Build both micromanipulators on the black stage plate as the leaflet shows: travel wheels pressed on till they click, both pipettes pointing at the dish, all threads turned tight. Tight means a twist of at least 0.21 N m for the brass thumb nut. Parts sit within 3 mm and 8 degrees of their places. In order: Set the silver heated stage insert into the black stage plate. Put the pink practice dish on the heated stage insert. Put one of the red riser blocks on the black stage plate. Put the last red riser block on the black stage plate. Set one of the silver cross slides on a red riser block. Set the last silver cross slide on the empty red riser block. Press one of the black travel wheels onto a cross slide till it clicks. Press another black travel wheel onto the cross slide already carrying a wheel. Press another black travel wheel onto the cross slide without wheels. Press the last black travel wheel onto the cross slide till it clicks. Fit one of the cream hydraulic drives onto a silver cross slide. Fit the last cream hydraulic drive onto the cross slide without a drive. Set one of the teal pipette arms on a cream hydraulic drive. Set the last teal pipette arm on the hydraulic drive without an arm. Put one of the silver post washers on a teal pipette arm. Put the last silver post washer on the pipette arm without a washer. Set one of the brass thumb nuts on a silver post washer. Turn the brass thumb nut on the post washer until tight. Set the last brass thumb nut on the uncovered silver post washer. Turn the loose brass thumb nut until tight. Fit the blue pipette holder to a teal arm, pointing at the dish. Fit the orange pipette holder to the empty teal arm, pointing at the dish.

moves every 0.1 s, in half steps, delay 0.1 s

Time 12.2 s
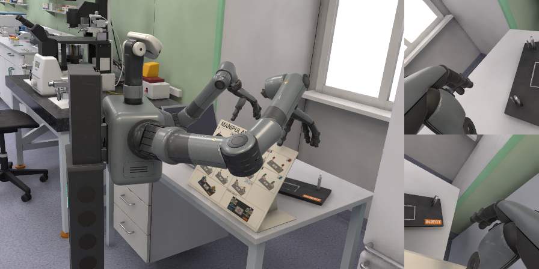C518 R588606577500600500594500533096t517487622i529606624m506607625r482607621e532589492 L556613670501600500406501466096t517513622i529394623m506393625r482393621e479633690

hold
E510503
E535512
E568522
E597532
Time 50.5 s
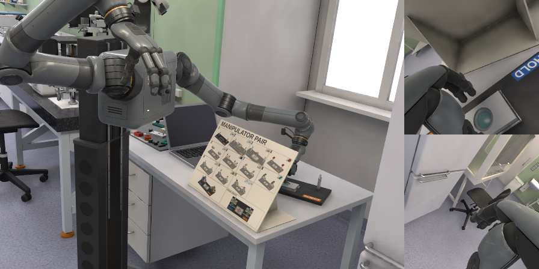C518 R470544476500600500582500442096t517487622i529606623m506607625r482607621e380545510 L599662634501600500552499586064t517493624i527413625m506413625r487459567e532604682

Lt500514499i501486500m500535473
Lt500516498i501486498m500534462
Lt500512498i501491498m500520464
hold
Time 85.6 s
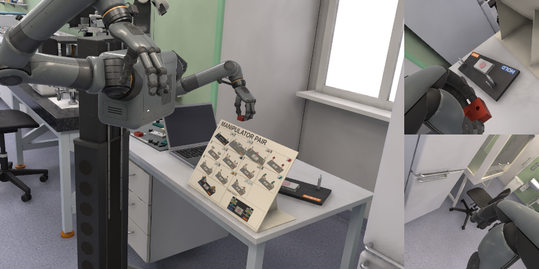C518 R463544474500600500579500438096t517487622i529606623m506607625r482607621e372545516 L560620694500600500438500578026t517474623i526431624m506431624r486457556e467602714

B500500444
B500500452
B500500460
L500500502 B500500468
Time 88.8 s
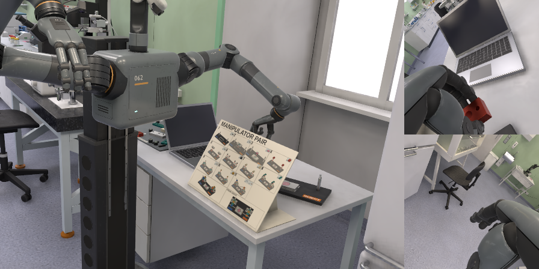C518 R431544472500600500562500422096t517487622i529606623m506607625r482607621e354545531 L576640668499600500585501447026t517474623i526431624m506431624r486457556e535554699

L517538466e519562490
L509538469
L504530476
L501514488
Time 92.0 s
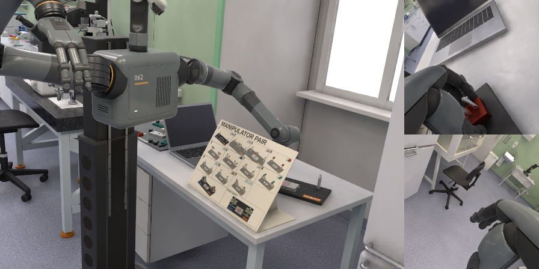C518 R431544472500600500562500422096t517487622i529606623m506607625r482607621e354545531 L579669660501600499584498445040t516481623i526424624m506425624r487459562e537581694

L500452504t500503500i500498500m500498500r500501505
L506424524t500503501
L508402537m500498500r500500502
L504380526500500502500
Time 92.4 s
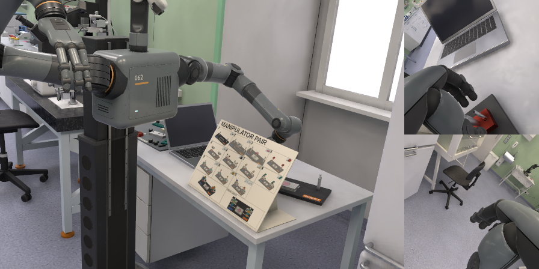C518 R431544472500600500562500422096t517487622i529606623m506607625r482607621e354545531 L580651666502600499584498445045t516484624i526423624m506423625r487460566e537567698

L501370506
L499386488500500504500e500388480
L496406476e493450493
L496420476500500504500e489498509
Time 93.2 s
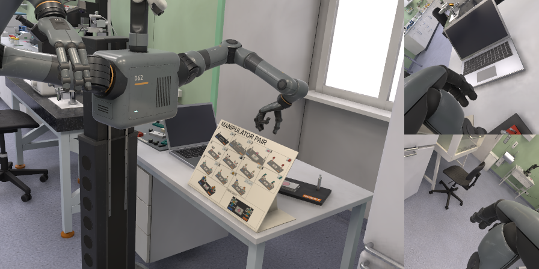C518 R431544472500600500562500422096t517487622i529606623m506607625r482607621e354545531 L579621661500600499583500445045t516484624i526422624m506423625r487460566e534548698

hold
hold
hold
B500500505
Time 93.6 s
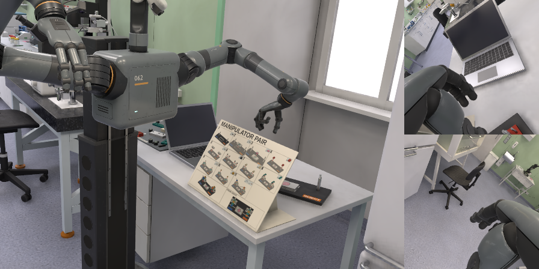C518 R431544472500600500562500422096t517487622i529606623m506607625r482607621e354545531 L579620660500600499584500445045t516484624i526422624m506423625r487460566e534548698

B500500513
B500500523
R502500500 B500500532
L500502504 B500500540
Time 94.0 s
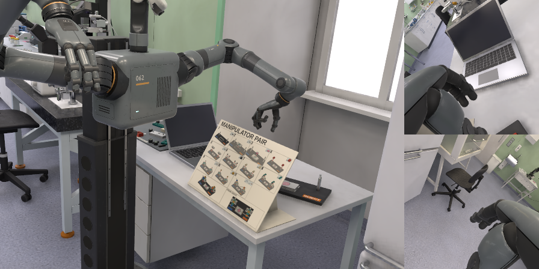C518 R441545472501600500568500427096t517487622i529606623m506607625r482607621e359545526 L575620671500600500587500451045t516484624i526422624m506423625r487460566e529548703

R502500502 B500500547
R502500502 L500500502 B500500553
B500500559
B500500565
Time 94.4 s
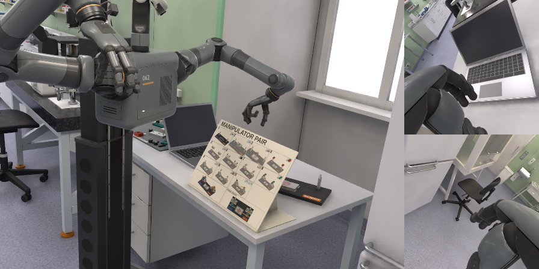C518 R464545474500600500579500439096t517487622i529606623m506607625r482607621e373545515 L564620693500600499594500466045t516484624i526422624m506423625r487460566e514548716

B500500571
L500500502 B500500575
R502498502 B500500579
B500500581
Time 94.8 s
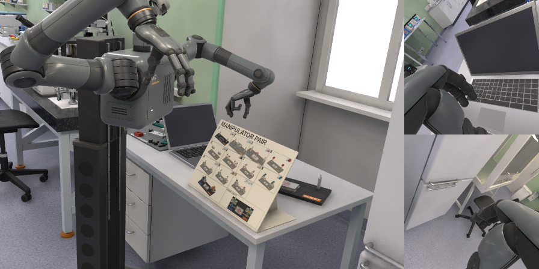C518 R491544482500600500590500456096t517487622i529606623m506607625r482607621e397545503 L546620716500600499599500486045t516484624i526422624m506423625r487460566e489548730

R500500500 L498500499 B500500583
B500500583
B500500584
B500500583
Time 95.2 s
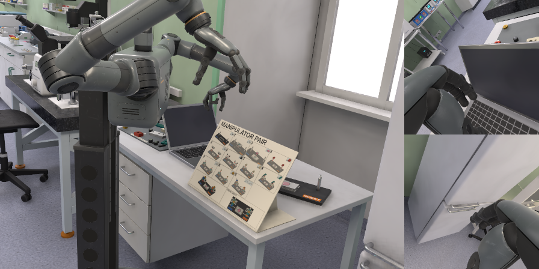C518 R522545499500600500598500479096t517487622i529606623m506607625r482607621e425545496 L517620739500600499599500510045t516484624i526422624m506423625r487460566e458549739

B500500580
B500500577
B500500573
B500500569
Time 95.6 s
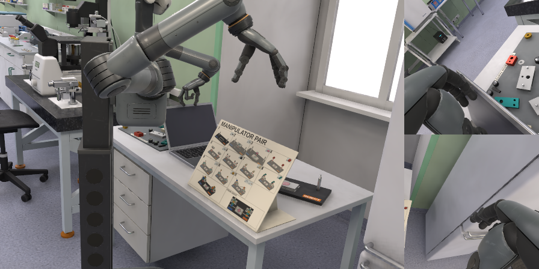C518 R546544521500600500600500502096t517487622i529606623m506607625r482607621e453545496 L485620753500600499594500533045t516484624i526422624m506423625r487460566e428549740

B500500562
L500500500 B500500556
R499500498 B500500549
B500500542
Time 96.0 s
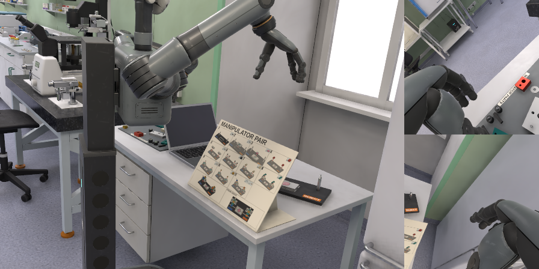C518 R560544541500600500598500520096t517487622i529606623m506607625r482607621e473545500 L460621759500600499587500549046t516484624i526422624m506423625r487460566e406548736

L502500499 B500500534
B500500526
R501500497 L502498499 B500500517
R500500496 L504498500 B500500508
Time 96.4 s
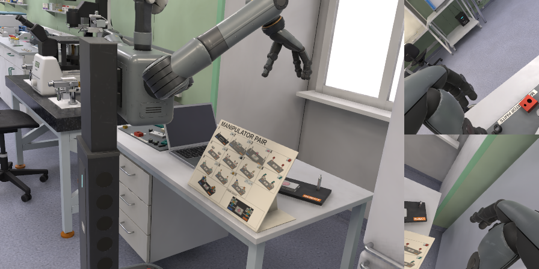C518 R565544551500600500596500528096t517487622i529606623m506607625r482607621e482545503 L448621761500600500583500556046t516484624i526422624m506423625r487460566e396548733

hold
R499500498 L500500500
hold
hold
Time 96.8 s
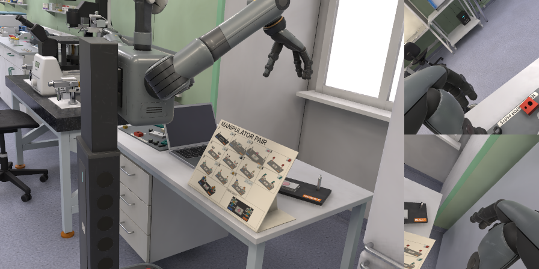C518 R565544551500600500596500528096t517487622i529606623m506607625r482607621e482545503 L448620761500600500583500556046t516484624i526422624m506423625r487460566e396548733

L499502498
L494516489500498500500
L489536483501496502500
L473564496501494502500
L458588515500490500500
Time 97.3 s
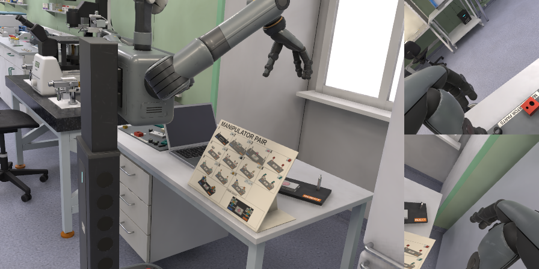C518 R565544551500600501596500528096t517487622i529606623m506607625r482607621e482545503 L446626758500600500581500558046t516484624i526422624m506423625r487460566e396549733

L447598537499486498500e503520505
L443598550502486499500e491556505
Re506506499 L443598550502488499500
L446592540500490500500
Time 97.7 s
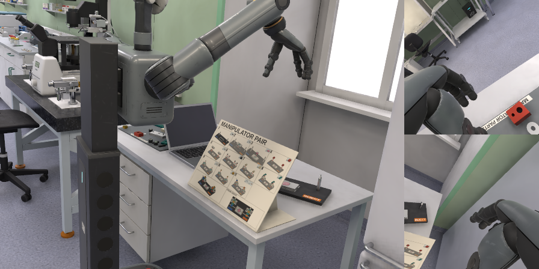C518 R565544552500600501596500528096t517487622i529606623m506607625r482607621e482546503 L433650768500600500575500566046t516484624i526422624m506423625r487460566e395560734

L461574525502492499500
Re496496500 L480552513
L491526505
hold
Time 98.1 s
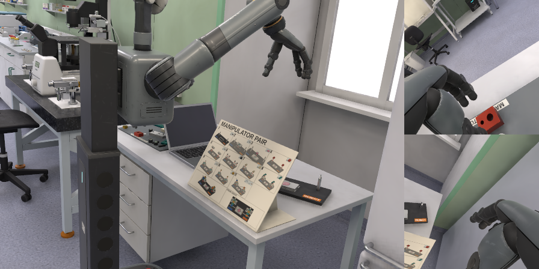C518 R565544551500600500596500528096t517487622i529606623m506607625r482607621e482546503 L427662772500600500572500569046t516484624i526422624m506423625r487460566e394570733

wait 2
L500500500
hold
L500508500
L501520502
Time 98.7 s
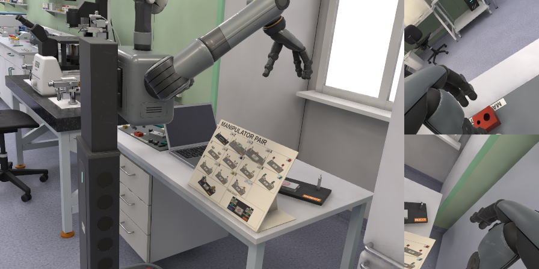C518 R565544551500600500596500528096t517487622i529606623m506607625r482607621e482546503 L427662772500600500573500569046t516484624i526422624m506423625r487460566e394570733

L501530502
L501534502
L500532500t501493500i500505500m500506500
L500524500t500487500i499511500m500511500
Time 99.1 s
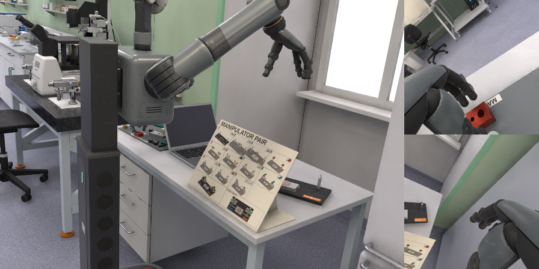C518 R565544551500600500596500528096t517487622i529606623m506607625r482607621e482546503 L427669772500600500572500569043t517483624i526424624m506424625r487460566e395576733

L500514500i499511500m500511500
Lt501490498i500504500m500504499
Lt502479493i499507498m500508496r500500498
L500504500t504467486i499514495m500514493r500500497
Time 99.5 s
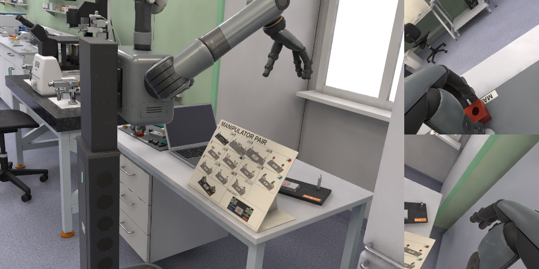C518 R565545551500600501596500528096t517487622i529606623m506607625r482607621e482546503 L428671772500600500572499569027t517474623i526430625m506431624r487460566e396578733

Lt503469488r500500497
Lt504466486i498519494m500519493r500500497
Lt504464485i498520494r500500497
L502490499499496498500t504466486i498519495r500500497
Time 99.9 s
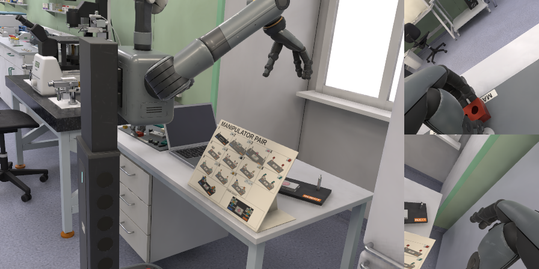C518 R565544551500600501596500528096t517487622i529606623m506607625r482607621e482546503 L428671772500600500572499569026t516473623i526431624m506431624r487460562e396578733

L507472501499490498500t504467487i499517495m500518493r500500497
L523448508500474500500t505469488i499516495m500517493r500499497
L540426515501454502500t504471490i499515496m500515495
L551414520500438500500t504473491i499513496m500514495
